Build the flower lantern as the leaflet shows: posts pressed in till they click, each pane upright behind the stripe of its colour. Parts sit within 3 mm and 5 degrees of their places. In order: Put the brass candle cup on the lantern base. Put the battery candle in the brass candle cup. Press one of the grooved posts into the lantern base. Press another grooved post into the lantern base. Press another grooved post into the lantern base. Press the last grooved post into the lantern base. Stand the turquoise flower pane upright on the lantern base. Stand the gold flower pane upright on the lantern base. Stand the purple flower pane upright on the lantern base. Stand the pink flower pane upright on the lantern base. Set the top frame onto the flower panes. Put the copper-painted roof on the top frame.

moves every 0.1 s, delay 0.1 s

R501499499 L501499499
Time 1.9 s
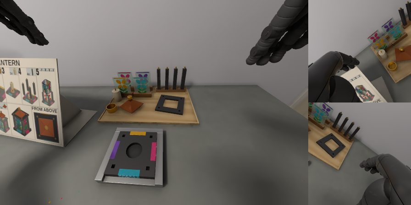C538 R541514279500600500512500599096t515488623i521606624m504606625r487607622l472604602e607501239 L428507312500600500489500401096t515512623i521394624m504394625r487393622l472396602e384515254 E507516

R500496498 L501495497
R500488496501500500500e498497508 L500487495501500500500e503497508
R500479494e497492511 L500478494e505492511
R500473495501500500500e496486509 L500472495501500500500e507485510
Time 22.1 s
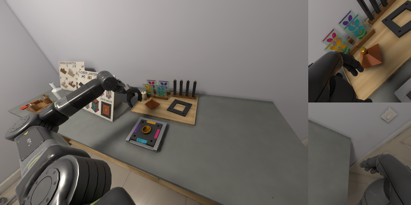C538 R584523267500600500569500572096t515488623i521606624m504606625r487607622l472604602e611518199 L462595375500600499448500414057t515489624i524418626m506418626r490460566l478461559e390563306 E544531

L502494532500473501500e519489526
L505494532500474501500
L506494532501474500500
L507494531501473500500
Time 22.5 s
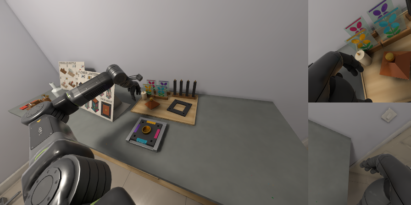C538 R584523267500600500569500572096t515488623i521606624m504606625r487607622l472604602e611518199 L462593389500600499485500401057t515489624i524418626m506418626r490460566l478461559e397559317 E544531

L508495530500473500500
L509495531500474501500
L508496531501474501500e538487527
L508498531501473501500e540486524
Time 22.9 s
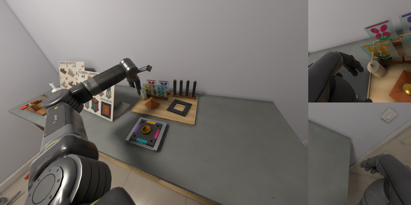C538 R584523267500600500569500572096t515488623i521606624m504606625r487607622l472604602e610518199 L465591401501600500518499402057t515489624i524418626m506418626r490460566l478461559e410554328 E544531

L507501527501475500500e539488521
L506507521501478500500
L504508513501484500500
L502504505
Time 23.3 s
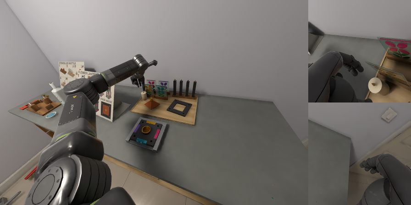C538 R584524267500600500569500572096t515488623i521606624m504606625r487607622l472604602e610518199 L468593415500600500556500417057t515489624i524418626m506418626r490460566l478461559e425549337 E544531

L500500500500498500500
L499498498
hold
L500499499i500499500m500499500
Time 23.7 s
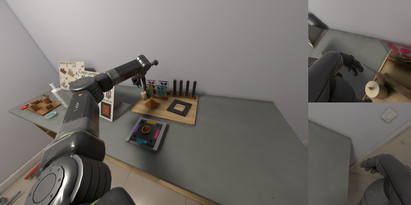C538 R584523267500600500569500572096t515488623i521606624m504606625r487607622l472604602e610518199 L468594416500600500561500421057t515489624i524418626m506418626r490460566l478461559e429549338 E544531

L500505499
L500513498
L500521498
L500525498
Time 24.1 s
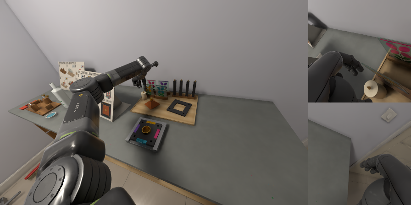C538 R584523267500600500569500572096t515488623i521606624m504606625r487607622l472604602e610518199 L468597416500600500561500421057t515489624i524417626m506417626r490460566l478461559e428550338 E544531

L500524498
L500518499
L500510499
hold
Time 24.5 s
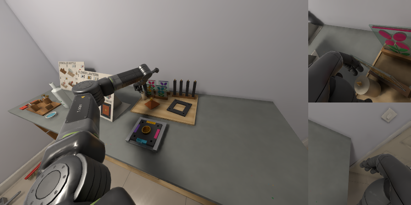C538 R584523267500600500569500572096t515488623i521606624m504606625r487607622l472604602e610518199 L468607416500600500561500421057t515489624i524417626m506417626r490460566l478461559e428553338 E544531

hold
hold
Lt500495500i500505500m500505500
Lt500489500i500510500m500511500
Lt500488500i500512500m500512500
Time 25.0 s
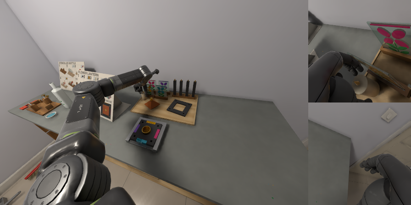C538 R584523267500600500569500572096t515488623i521606624m504606625r487607622l472604602e610518199 L468608416500600500561500421056t515488624i524418626m506418626r490460566l478461559e428553339 E544531

Lt500489500i500512500m500512500
Lt500497500i500507500m500506500
Lt500500499i499502499m500501499
Lt501494498i499503498m500502498r500500499
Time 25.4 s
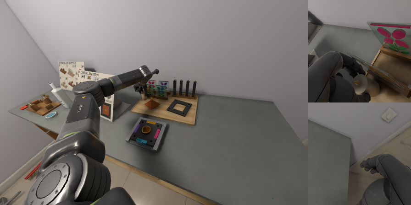C538 R584523267500600500569500572096t515488623i521606624m504606625r487607622l472604602e610518199 L468608416500600500561500421033t515478625i524430626m506430626r490460566l478461559e428553339 E544531

Lt501487497i499505498m500504498r500500497l501500497
Lt501485497i499506499m500505498
Li499507499r500500497
L499493498500501500500i499508499m500506499r500500497l501500498
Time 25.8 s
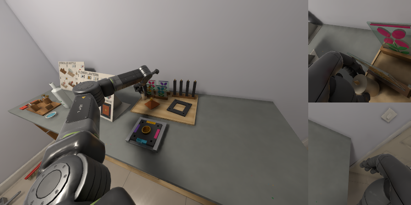C538 R584523267500600500569500572096t515488623i521606624m504606625r487607622l472604602e610518199 L468608416500600500561500421032t515477624i524430625m506431625r490460563l479461557e428553338 E544531

L499484496500504500500m500506498l500500498
L496477489500511500500r500500497l500500498
L491477476500519500500r500500497l500500498
L487481466500525500500
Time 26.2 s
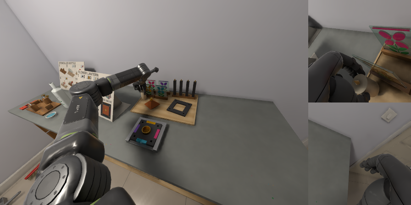C538 R584523267500600500569500572096t515488623i521606624m504606625r487607622l472604602e610518199 L467603414500600500555500417031t515477624i524431626m506431625r490460560l479461555e424553337 E544531

L488486460500528500500r500499498l500499498
L492488458500528500500
L498491457500528500500
L503492456500528500500r499499499l500499499
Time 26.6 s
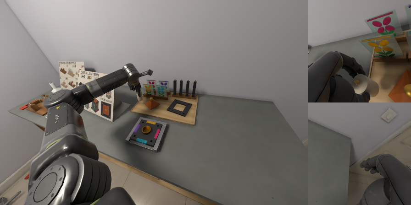C538 R584523267500600500569500572096t515488623i521606624m504606625r487607622l472604602e611518199 L463597399500600500521501402031t515477624i524431626m506431625r490459558l479460552e406555325 E544531

L506494456499528500500
L509494456499529500500
L511495457499529500500r500499499l500499499e482510478
L512495458499528499500e485510480
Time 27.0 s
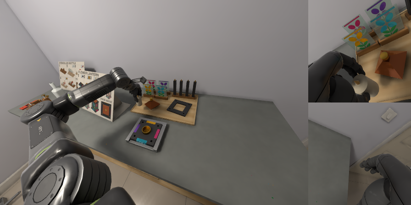C538 R584523267500600500569500572096t515488623i521606624m504606625r487607622l472604602e611518199 L465595382499600501480501402031t515477624i524431626m506431625r490458557l478459551e395559314 E544531

L511496461499528499500e487509482
L510496464499528500500e489507485
L509497468499528500500e493507488
L509497471499528500500e495506491
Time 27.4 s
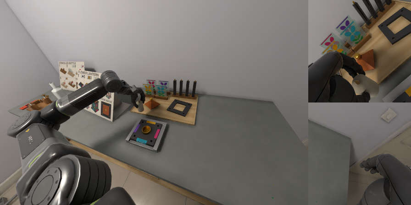C538 R584523267500600500569500572096t515488623i521606624m504606625r487607622l472604602e610518199 L469593366500600501444500417031t515477624i524431626m506431625r490458556l478458551e390563307 E544531

L508496473499528500500e495505493
L508496473499528500500e498504496
L508497472500528500500
L508497473500528500500
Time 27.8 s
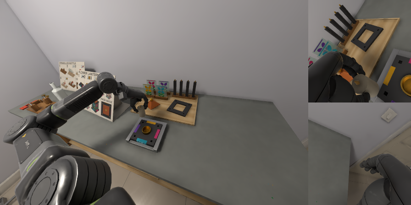C538 R584524267500600500569500572096t515488623i521606624m504606625r487607622l472604602e611518199 L473593356500600501418500442031t515477624i524431626m506431625r490458556l478458551e388565304 E544531

L508498473499528500500
L508499473499528500500
L508501473499528500500
L507504476499527500500
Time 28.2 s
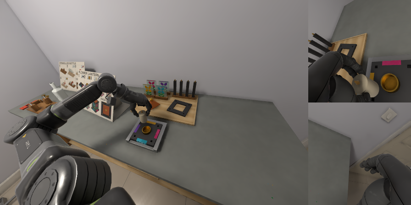C538 R584524267500600500569500572096t515488623i521606624m504606625r487607622l472604602e611518200 L476592345500600501402500479031t515477624i524431626m506431625r490458556l478458551e388565304 E544531

L505509481500525500500e505501506
L503510488500519500500
L502505494
L501501498499503500500
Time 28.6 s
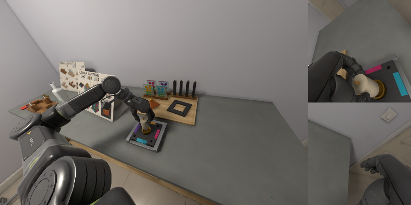C538 R584524267500600500569500572096t515488623i521606624m504606625r487607622l472604602e611519200 L478596336500600501402500519031t515477624i524431626m506431625r490458556l478458551e390565307 E544531

hold
hold
hold
hold
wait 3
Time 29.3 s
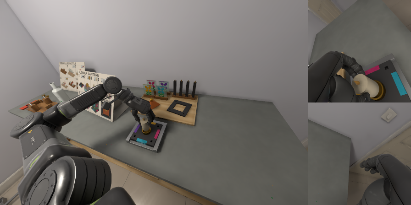C538 R584524267500600500569500572096t515488623i521606624m504606625r487607622l472604602e611519199 L479597335500600500402500522031t515477624i524431626m506431625r490458556l478458551e390565307 E544531

L500500499
L501502500499500500500
L501504500498500500500
L501505500498500501500
L500505500
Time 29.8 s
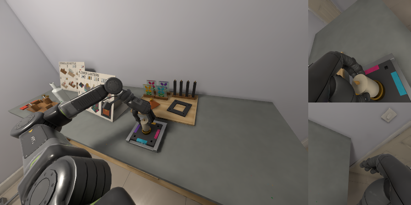C538 R584524267500600500569500572096t515488623i521606624m504606625r487607622l472604602e611519200 L479598336500600498402500522031t515477624i524431626m506431625r490458556l478458551e390564308 E544531

L500504499499500500500
L500504499t500487497m500505499r500499500
L500504499
L501504499
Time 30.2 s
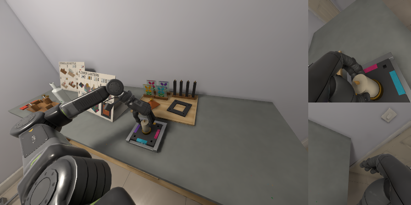C538 R584524267500600500569500572096t515488623i521606624m504606625r487607622l472604602e611519200 L479600336499600497402500522031t515477624i524431626m506431625r490457556l478458551e390564308 E544531

L501504499
L500505499
L500505499
L500504499
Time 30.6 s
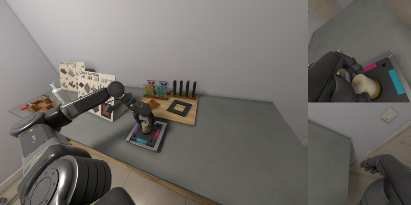C538 R584524267500600500569500572096t515488623i521606624m504606625r487607622l472604602e611519199 L479603336499600497402500522031t514477624i524431626m506430625r490457556l478458551e390564307 E544531

L500504499
L500503499
hold
hold
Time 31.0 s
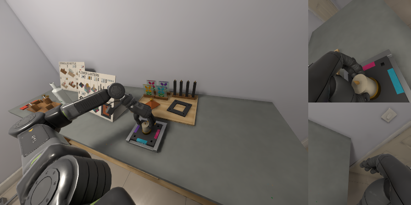C538 R584524267500600500569500572096t515488623i521606624m504606625r487607622l472604602e611519200 L479604336500600497402500522031t514477624i524431626m506431625r490457556l478458551e390564307 E544531

hold
hold
L501499499
hold
hold
L500499499
hold
L501499499
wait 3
Lt502489498i499507498m500505499
L500500499t501496499i500503499m500502499
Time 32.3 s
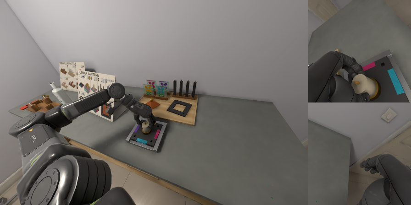C538 R584524267500600500569500572096t515488623i521606624m504606625r487607622l472604602e611519200 L479604336499600497402500522031t514477624i524431626m506431625r490457556l478458551e390564307 E544531

Lt500501500i500499500m500499500
L500501500
Lt500501500i500498500m500498500
Lt500502500i500498500m500497500
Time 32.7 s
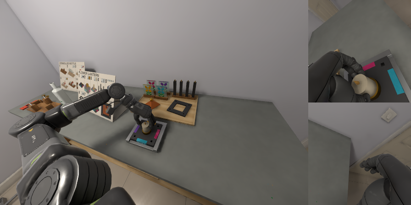C538 R584524267500600500569500572096t515488623i521606624m504606625r487607622l472604602e611519200 L479605336499600497402500522034t514479624i524429626m506429625r490457556l478458551e390564307 E544531

Lt500505500i500495500m500495500
Lt500507500i500492500m500493500r500500503l500501501
Lt501505500m500494500r500502506l501502505
Lr500501504l500502504
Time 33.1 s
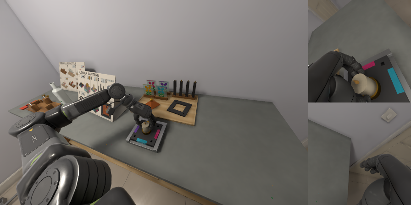C538 R584524267500600500569500572096t515488623i521606624m504606625r487607622l472604602e611519200 L479605336499600497402500522044t514483624i524424626m506424625r490457557l478458551e390564307 E544531

Lr500502506l501502506
hold
Lr500502503l501501504
L500498499r500500502
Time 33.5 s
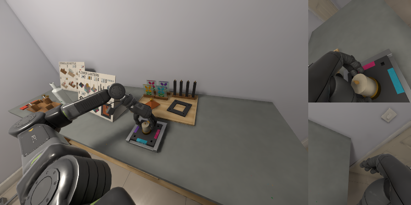C538 R584524267500600500569500572096t515488623i521606624m504606625r487607622l472604602e611519200 L479605336499600497402500522050t515485624i524420626m506421625r490459564l479461557e390564307 E544531

Ll500500501
L500497499r500500501
L501496499
L501490499
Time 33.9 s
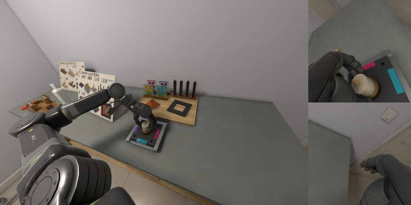C538 R584524267500600500569500572096t515488623i521606624m504606625r487607622l472604602e611519200 L479604336499600497402500522050t515486624i524420626m506421625r490460566l479461559e390564307 E544531

L500482499
L501472500
L502465502501500500500
L508465510502500500500
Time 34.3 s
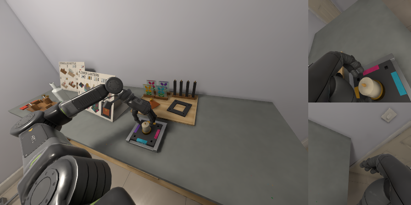C538 R584524267500600500569500572096t515488623i521606624m504606625r487607622l472604602e611519200 L479598336500600497402500522050t515486624i524420626m506421625r490460566l479461559e391564308 E544531

L513469520502500500500
L516479524502500500500
L514490521
L508498512
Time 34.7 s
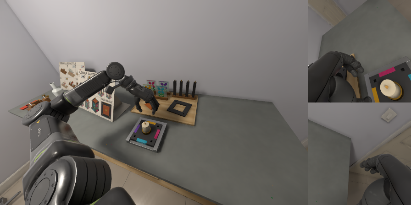C538 R584524267500600500569500572096t515488623i521606624m504606625r487607622l472604602e611519199 L484585344500600500402500522050t515486624i524420626m506421625r490460566l479461559e396559316 E544531

L503499504
hold
hold
hold
